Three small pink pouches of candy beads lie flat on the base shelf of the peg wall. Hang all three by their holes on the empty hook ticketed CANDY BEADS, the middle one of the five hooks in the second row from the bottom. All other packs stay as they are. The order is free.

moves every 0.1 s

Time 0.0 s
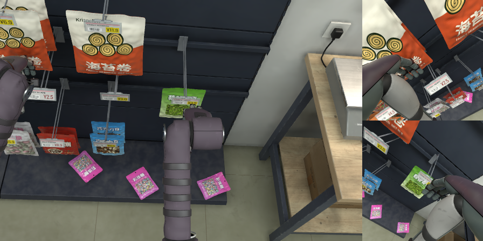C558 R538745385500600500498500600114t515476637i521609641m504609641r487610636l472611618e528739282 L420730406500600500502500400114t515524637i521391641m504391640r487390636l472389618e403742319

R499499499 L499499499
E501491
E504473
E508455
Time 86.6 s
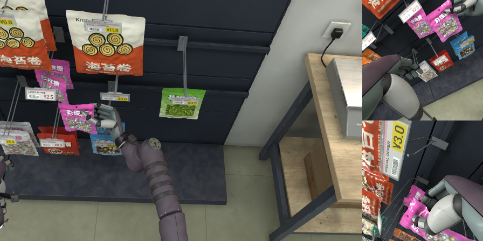C558 R454777421405472511512499599000t518533640i521547643m504543641r487543636l473545621e535788306 L408774348500600500511500401114t515524637i521391641m504391640r487390636l472389618e369786273

hold
hold
hold
hold
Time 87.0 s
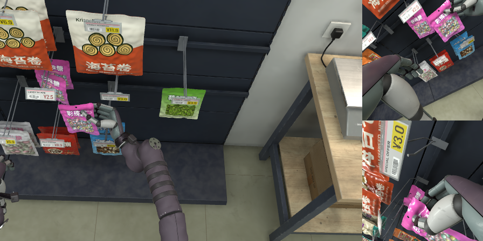C558 R454777421405472511512499599000t518533640i521548643m504542641r487543636l473545621e535788306 L408774348500600500511500401114t515524637i521391641m504391640r487390636l472389618e369786273

hold
hold
hold
hold
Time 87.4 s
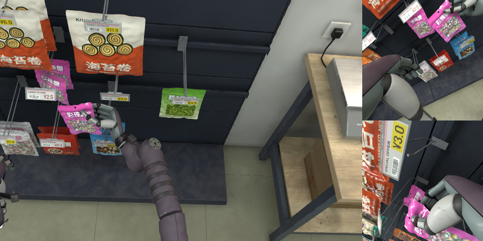C558 R454777421405472511512499599000t519532641i521547642m504542640r487543636l473545621e535788306 L408774348500600500511500401114t515524637i521391641m504391640r487390636l472389618e369786273

hold
hold
hold
hold
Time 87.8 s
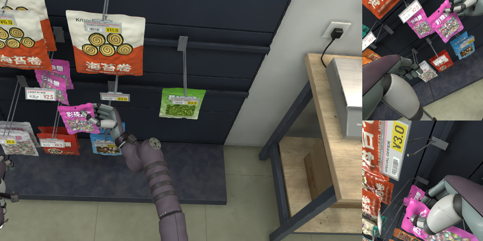C558 R454777421405472511512499599000t521532641i521547643m504542640r487543636l473545621e535788306 L408774348500600500511500401114t515524637i521391641m504391640r487390636l472389618e369786273

hold
hold
hold
R482498500
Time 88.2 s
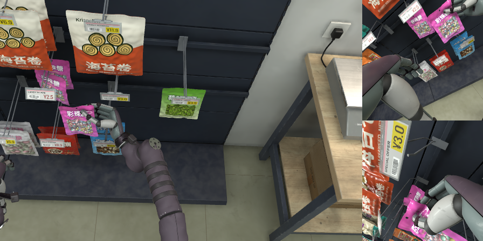C558 R454777421405472511512499599000t518534640i522548643m504543641r487543636l473545621e535788306 L408774348500600500511500401114t515524637i521391641m504391640r487390636l472389618e369786273

R464497501499501499500e503507518
R453496502e502509525
R455494502
R462491502500501500500
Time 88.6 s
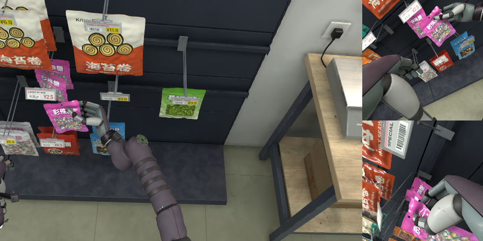C558 R440776422405473512512500599000t518534640i522549643m504542641r487542636l473545621e536791314 L408774348500600500511500401114t515524637i521391641m504391640r487390636l472389618e369786273

R469489502
R479486503
R487485502
R493482501
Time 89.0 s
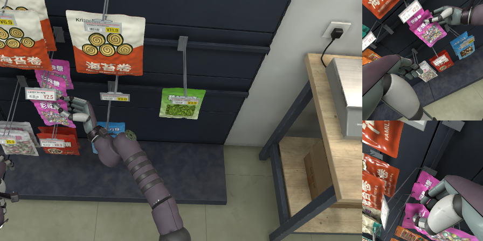C558 R431772423405473512513500599000t516534640i521547642m504544641r487543636l473545621e534792320 L408774348500600500511500401114t515524637i521391641m504391640r487390636l472389618e369786273

R495482500
R496483501
R497485503
R498490505
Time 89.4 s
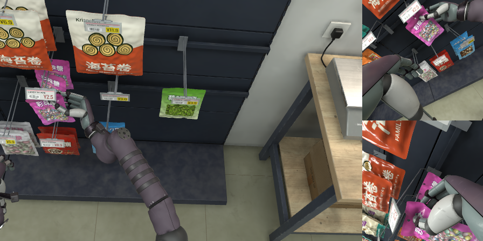C558 R429766424405473512513500599000t516533640i521547642m504544642r487543636l473545621e531791320 L408774348500600500511500401114t515524637i521391641m504391640r487390636l472389618e369786273

R500495506
R500500507
R501501508500501500500
R500502509
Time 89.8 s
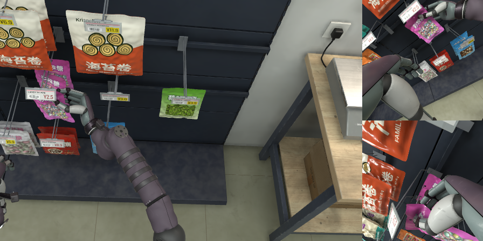C558 R429765427405473513513500599000t515533640i521546642m504544642r487542636l473545621e530792322 L408774348500600500511500401114t515524637i521391641m504391640r487390636l472389618e369786273

R500502509500502501500
R499503512500503501500
R499503514500504502500
R498503516500504503500e500511519
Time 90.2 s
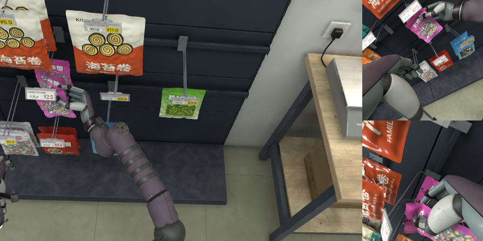C558 R429766431405472516516500599000t515532640i521547642m504544642r487543636l473545621e531795327 L408774348500600500511500401114t515524637i521391641m504391640r487390636l472389618e369786273

R499501518501505503500e492505513
R500498519501506503500e486500508
R500498518501506503500e486499507
R501499515501505503500
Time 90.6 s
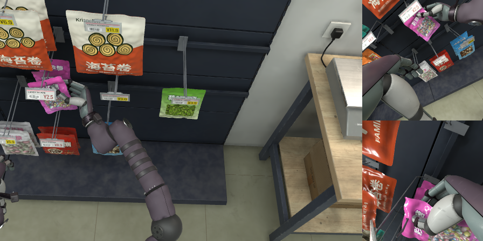C558 R428767439408468522523500597000t518532640i522548643m504546643r487543636l473545621e527796331 L408774348500600500511500401114t515524637i521391641m504391640r487390636l472389618e369786273

R501499509
hold
R501498500500501501500
hold
